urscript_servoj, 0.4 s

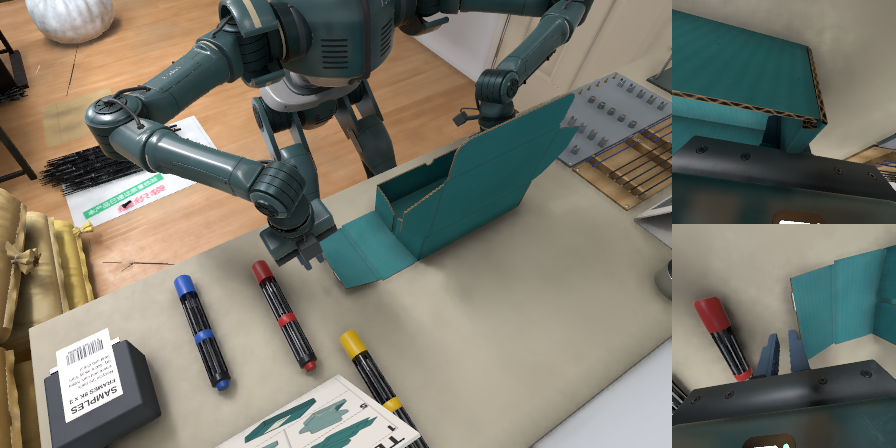R joints 93 63 -91 99 -80 85 -146, 462 -304 61, 0 18 -98, -2 98 18, 14. L joints 95 43 -103 118 -113 76 -100, 461 151 21, 37 2 -93, -1 100 2, 10. Torso joints 195. Base. Camera 819 -449 666, -53 29 -80, 50 87 -1
servoj([1.6250, 1.1073, -1.5946, 1.7214, -1.3954, 1.4878, -2.5504]) # right
rq_move(222) # right
servoj([1.6524, 0.7523, -1.7917, 2.0594, -1.9709, 1.3329, -1.7527]) # left
rq_move(233) # left
set_torso([0.195])
set_base([0.000, 0.000, 0.0000])

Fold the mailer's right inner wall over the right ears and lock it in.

servoj([1.6095, 1.0800, -1.6600, 1.7284, -1.4090, 1.4039, -2.5280]) # right
rq_move(212) # right
servoj([1.6476, 0.7514, -1.8192, 2.0582, -2.0049, 1.3210, -1.7495]) # left
rq_move(237) # left
set_torso([0.190])
set_base([0.000, 0.000, -0.0002])
